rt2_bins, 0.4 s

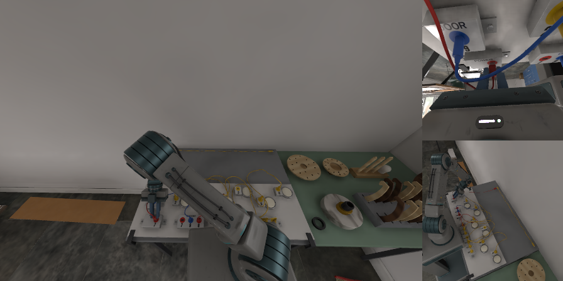R 259 390 70, -68 6 -73, -9 -100 0, 16. Base. Camera 5 143 785, 72 -5 -69, -7 -100 0

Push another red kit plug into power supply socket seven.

0 127 128 121 128 127 128 255 128 128 128
